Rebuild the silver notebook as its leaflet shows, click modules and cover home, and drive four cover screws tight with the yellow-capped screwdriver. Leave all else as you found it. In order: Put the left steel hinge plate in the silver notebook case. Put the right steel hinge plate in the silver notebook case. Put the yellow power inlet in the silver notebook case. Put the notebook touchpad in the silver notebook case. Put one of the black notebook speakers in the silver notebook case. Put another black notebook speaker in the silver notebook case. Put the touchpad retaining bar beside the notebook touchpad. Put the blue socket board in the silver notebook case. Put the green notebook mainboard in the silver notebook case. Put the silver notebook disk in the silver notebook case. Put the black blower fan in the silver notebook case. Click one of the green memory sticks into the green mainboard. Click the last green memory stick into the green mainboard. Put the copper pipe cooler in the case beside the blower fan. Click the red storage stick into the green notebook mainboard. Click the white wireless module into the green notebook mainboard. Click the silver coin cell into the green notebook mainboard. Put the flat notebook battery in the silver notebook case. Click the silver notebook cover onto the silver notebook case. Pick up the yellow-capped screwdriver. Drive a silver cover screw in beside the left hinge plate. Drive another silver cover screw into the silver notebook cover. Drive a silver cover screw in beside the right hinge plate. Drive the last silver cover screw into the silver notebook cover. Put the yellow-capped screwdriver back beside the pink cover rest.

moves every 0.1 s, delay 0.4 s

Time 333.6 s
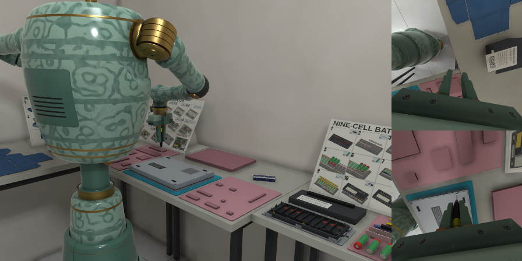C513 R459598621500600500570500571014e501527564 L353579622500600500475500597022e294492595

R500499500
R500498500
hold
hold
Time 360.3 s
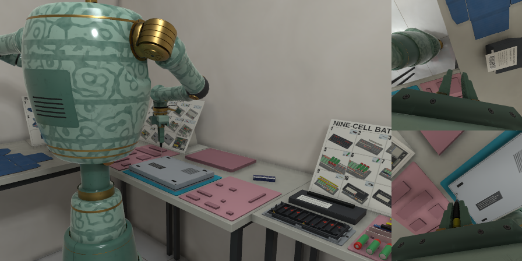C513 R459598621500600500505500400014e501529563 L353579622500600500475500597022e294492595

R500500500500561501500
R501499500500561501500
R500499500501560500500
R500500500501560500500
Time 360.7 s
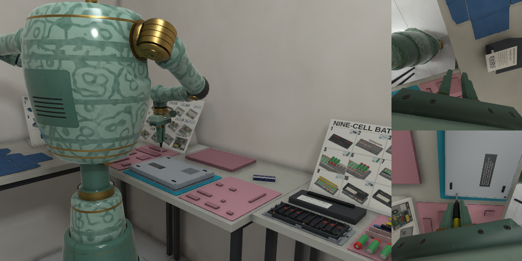C513 R459598620501600500433501425014e501529563 L353579622500600500475500597022e294492595

R499500500500561501500
R500500500500561501500
R500500500500561500500
R500499500500561500500
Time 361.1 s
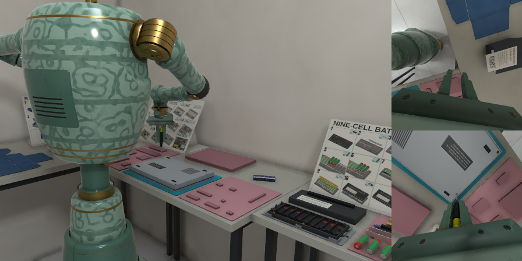C513 R459598620500600500400500505014e501529563 L353579622500600500475500597022e294492595

R500499500500558500500
R500500500500538500500
R500500500500515499500
hold
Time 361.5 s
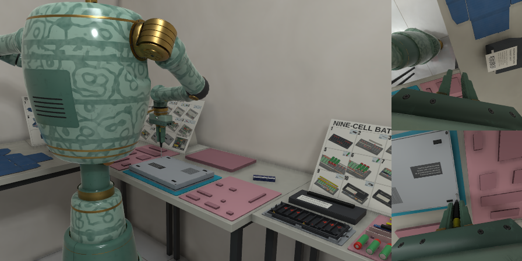C513 R459598621499600499441500581014e501529563 L353579622500600500475500597022e294492595

R500499499500501500500
hold
hold
R500499500500475500500
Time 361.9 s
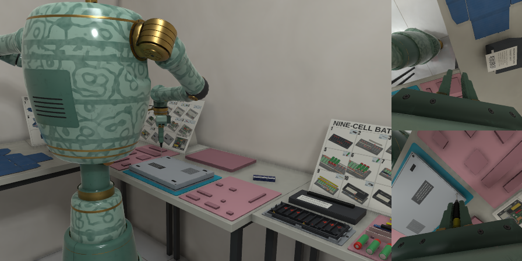C513 R459598621500600499482501598014e501529563 L353579622500600500475500597022e294492595

R500498500500450500500
R500497499500441500500
R500498499500440500500
R500499499500440500500
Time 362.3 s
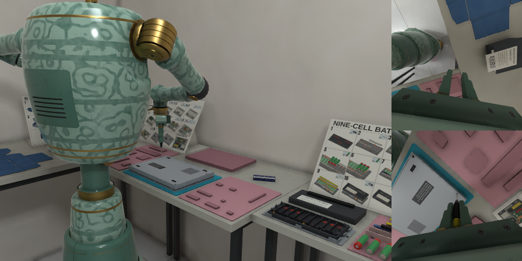C513 R459598621500600499480501598014e501529563 L353579622500600500475500597022e294492595

R500499500500440500500
R500499500500440499500
R500499500500439499500
R500500500499439500500
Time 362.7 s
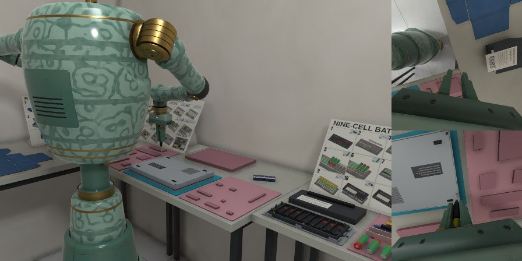C513 R459597620500600500408500538014e502529563 L353579622500600500475500597022e294492595

R501500500499439500500
R501499500500439500500
R501499500500440500500
R500500500499440499500
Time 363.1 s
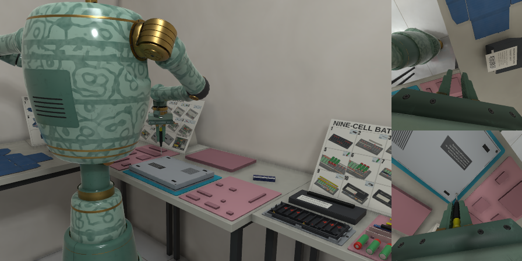C513 R459597621500600500407500463014e501529563 L353579622500600500475500597022e294492595

R500500500500440499500
R499499500500439500500
R500500500500439500500
R500500500500439499500
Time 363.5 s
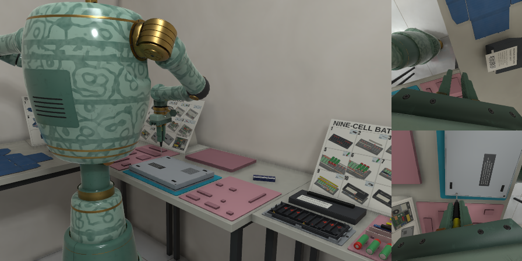C513 R459597621500600500470500405014e501529563 L353579622500600500475500597022e294492595

R500500499500439499500
R499499500500439500500
R500499500500440500500
R500499500500439500500
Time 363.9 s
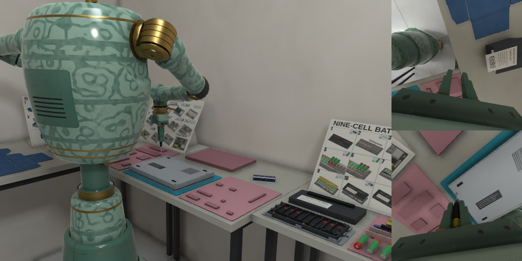C513 R459597621501600500564500424014e501529563 L353579622500600500475500597022e294492595

R500500499500443500500
R500500499499464500500
R500500499500487500500
R500499500
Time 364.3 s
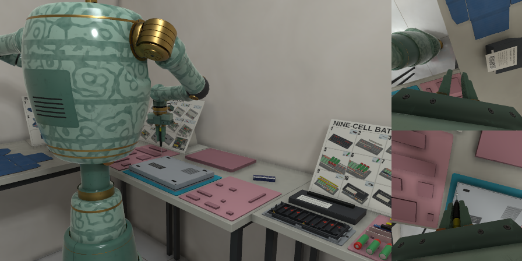C513 R459597621500600501600500490014e502529563 L353579622500600500475500597022e294492595

R500499500500499500500
hold
hold
hold
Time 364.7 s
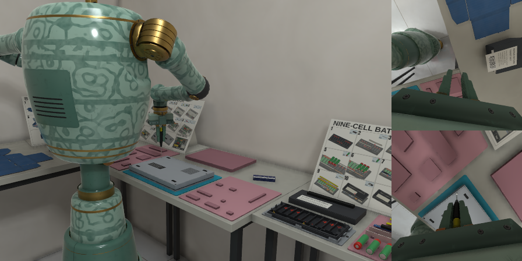C513 R459597621500600501594500533014e502529563 L353579622500600500475500597022e294492595

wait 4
R500501499500488500500
R500503499500475500500
R501503500500469500500
R500501500499475500500
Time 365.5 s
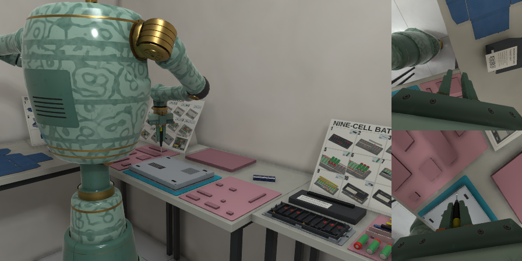C513 R459597621500600501594500534014e502529563 L353579622500600500475500597022e294492595

R500500500499507500500
R500500500500540500500
R500500500501557500500e500497501
R500500500500561500500
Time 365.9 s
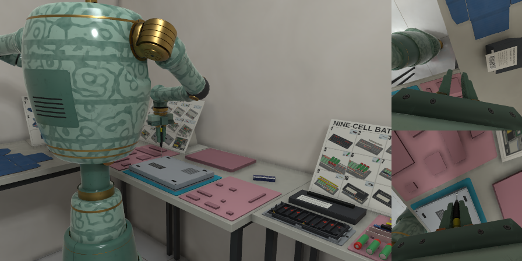C513 R459598621500600501577500563014e501529563 L353579622500600500475500597022e294492595

R501500500500561500500
R500500499500561499500
R500500499501561499500
R500500499501560500500
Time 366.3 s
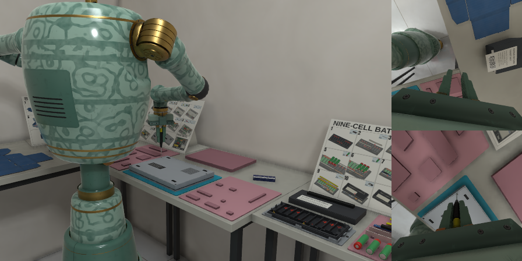C513 R459598621500600500600500501014e501528563 L353579622500600500475500597022e294492595

R501500499501561500500
R501500499501561500500
R500500499500561501500
R500500499500560501500
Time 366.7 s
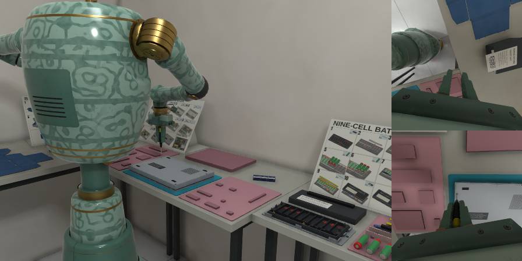C513 R459598621501600500572500430014e501529563 L353579622500600500475500597022e294492595

R500500499500560501500e501499501
R499500499500561501500
R499500499500561501500
R499500499500561501500
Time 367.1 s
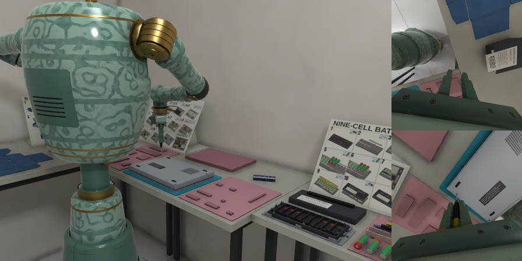C513 R459598621500600500491500400014e501529563 L353579622500600500475500597022e294492595

R500500500500561500500
R500499500500561500500
R500499500500561500500
R500500500500561500500
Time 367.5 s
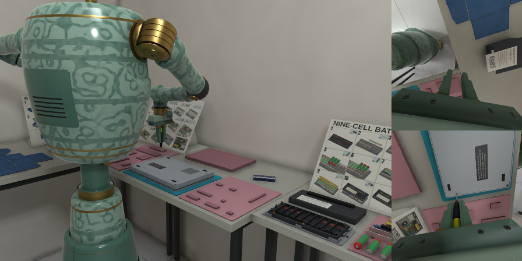C513 R459598620500600500412500453014e501529563 L353579622500600500475500597022e294492595

R499500500500561500500
R499500500501561500500e501498501
R500500500501560500500
R501499499501556500500
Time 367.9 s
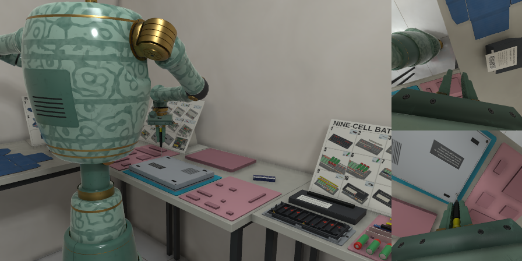C513 R459598621500600499404500529014e501530563 L353579622500600500475500597022e294492595

R501499499501536500500
hold
R499500500500502500500
hold
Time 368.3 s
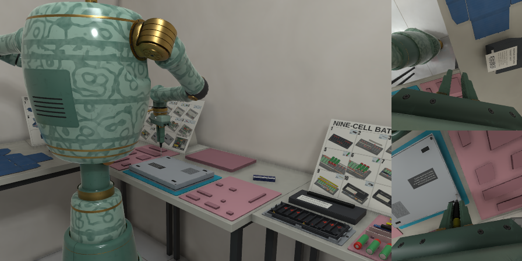C513 R459598621500600500461500592014e501529563 L353579622500600500475500597022e294492595

hold
R500499500500500500500
hold
hold
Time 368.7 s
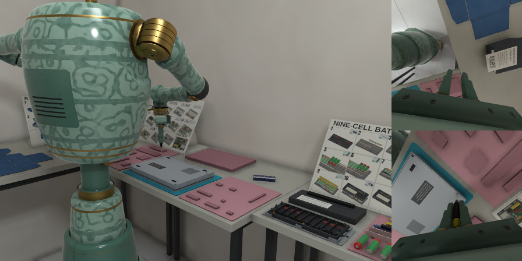C513 R459598621500600500483500598014e501529563 L353579622500600500475500597022e294492595

R500499499500476500500
R501498499500451500500
R501497499500441500500
R500498499499440500500
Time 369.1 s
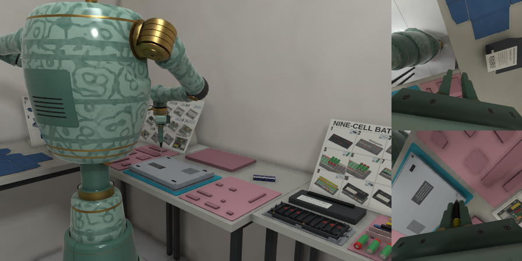C513 R459598621500600500483500598014e501529563 L353579622500600500475500597022e294492595

R500499500499439500500
R500499500499439500500
R501499500500439500500
R501499500500439500500
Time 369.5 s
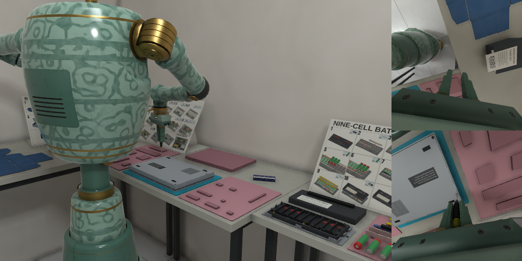C513 R459597620500600500419500558014e502529563 L353579622500600500475500597022e294492595

R501500500500439499500
R500500500500439499500
R500500500500439499500
R500499500499439500500
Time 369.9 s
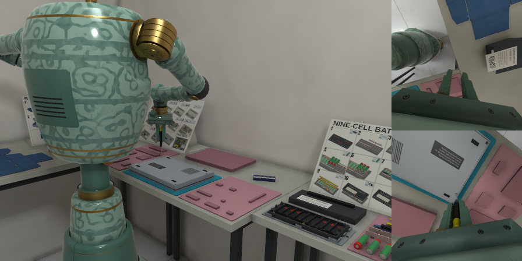C513 R459597621499600500401499484014e502529563 L353579622500600500475500597022e294492595

R500499500499439500500
R500499500500439500500
R500500500501439500500
R500500499500444500500
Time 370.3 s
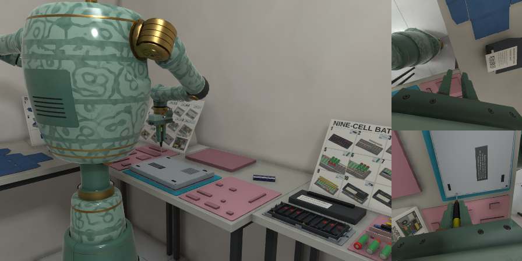C513 R459597621500600499461499408014e501529563 L353579622500600500475500597022e294492595

R500500499500464499500
R500499500500486500500
hold
R500500500500500500500
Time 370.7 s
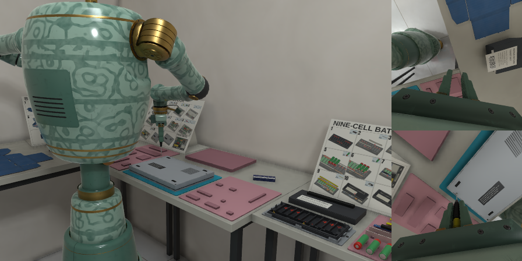C513 R459597621500600500536500407014e501529563 L353579622500600500475500597022e294492595

hold
hold
hold
hold
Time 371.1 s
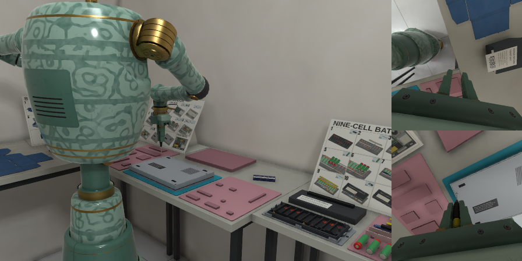C513 R459597621500600500555500417014e501529563 L353579622500600500475500597022e294492595

hold
R500500500500475500500
R500500500500450500500
R500500500500440500500
R500500499500439500500
R500501499500440500500
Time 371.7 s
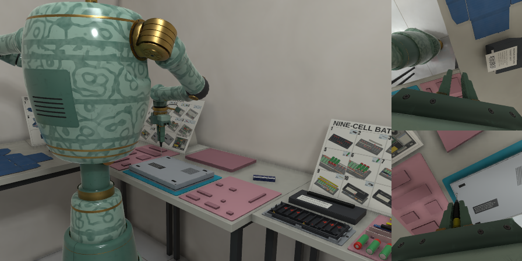C513 R459597621500600500566500425014e501529563 L353579622500600500475500597022e294492595

R500501500499440500500
R500501500499440500500
R500500500500447500500
R500500500500488500500
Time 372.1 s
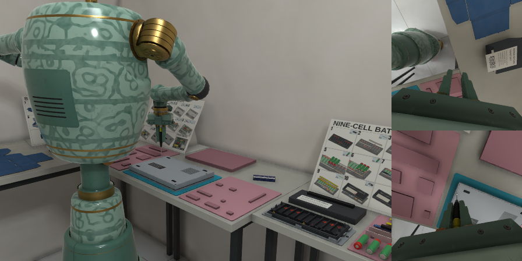C513 R459598621500600501600500503014e502529563 L353579622500600500475500597022e294492595

R500500500500533500500
R500500500500556500500
R500500499500560499500
R500500499501560499500
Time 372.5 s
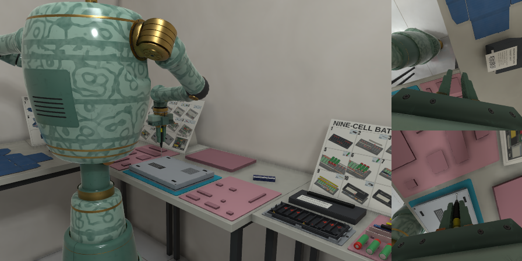C513 R459598621500600500581500559014e501529563 L353579622500600500475500597022e294492595

R500500499501561500500e501498501
R500500499501561500500
R501500499501560500500
R500500499501561501500
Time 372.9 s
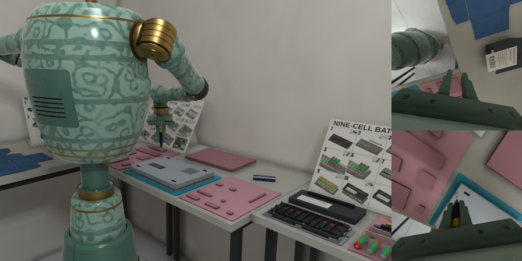C513 R459598621501600500598499479014e501529563 L353579622500600500475500597022e294492595

R501500499500561501500
R500500499500561501500
R500500500500561501500
R500500500500560501500
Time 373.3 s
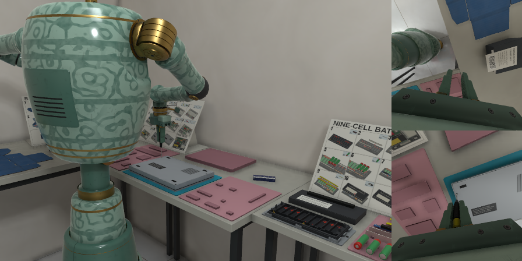C513 R459598621500600501535501406014e501529563 L353579622500600500475500597022e294492595

R500500500500561501500
R499500499500561500500
R499500499500561500500e499498502
R499500500500561500500
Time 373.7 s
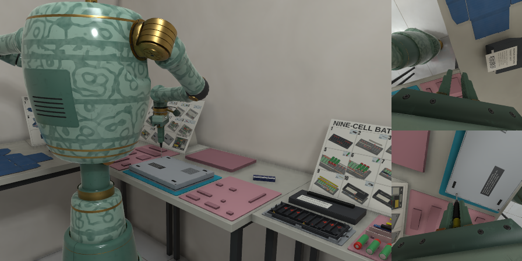C513 R459598621500600500449500414014e501530563 L353579622500600500475500597022e294492595

R500499500500561500500
R500500500500561500500
R500500499501560500500
R500500499501560500500
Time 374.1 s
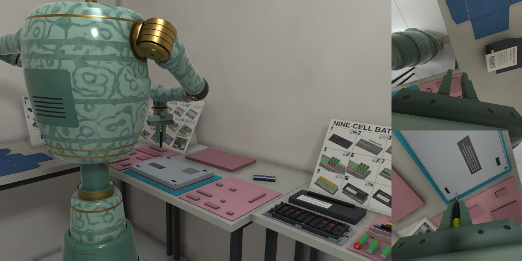C513 R459598621500600500403500474014e501529563 L353579622500600500475500597022e294492595

R500500500501561500500
R500499500501561501500
R501499500501557501500
R501500500501536500500
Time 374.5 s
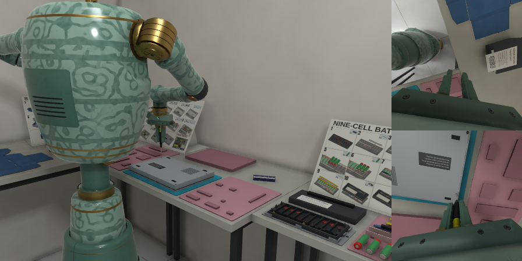C513 R459598621500600500426500567014e500530563 L353579622500600500475500597022e294492595

R500500500500514500500
R499500499500502500500
hold
hold
